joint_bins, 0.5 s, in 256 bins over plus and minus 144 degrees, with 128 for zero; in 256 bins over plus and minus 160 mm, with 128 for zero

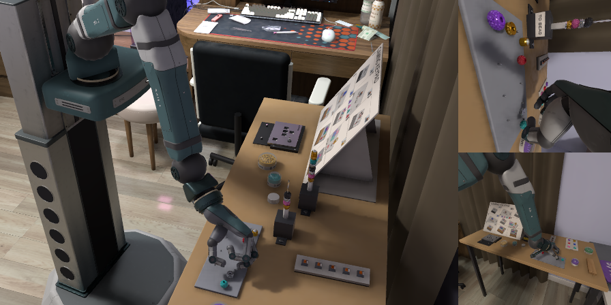R joints 28 53 109 -38 -60, 595 -305 31, 19 -69 -70, 96 27 0, 11, tips 18 28 107, 17 66 108, 6 43 74. Torso joints 708. Camera 866 -936 828, -33 74 -58, 91 41 1

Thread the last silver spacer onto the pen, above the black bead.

128 130 127 127 128 29 128 128 128 128 128 128 128 128 128 128
